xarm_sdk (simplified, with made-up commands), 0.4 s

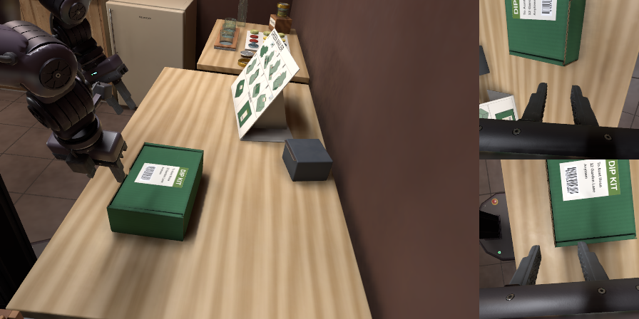R 391 -123 178, 0 37 -93, 100 0 0, 48. L 324 135 181, 50 0 -87, -87 -1 -50, 31. Base. Camera 664 -585 608, -3 80 -60, 99 11 11
right.set_servo_cartesian([390.6, -123.3, 178.2, 179.7, -21.5, 90.3])
right.set_gripper_position(373)
left.set_servo_cartesian([324.4, 134.9, 180.7, -149.9, -0.1, -89.5])
left.set_gripper_position(239)
base.move(0.0, 0.0, 0.0)

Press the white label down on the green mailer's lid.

right.set_servo_cartesian([374.3, -165.1, 192.1, 180.1, -20.1, 90.6])
left.set_servo_cartesian([324.2, 134.7, 180.6, -149.9, -0.1, -89.5])
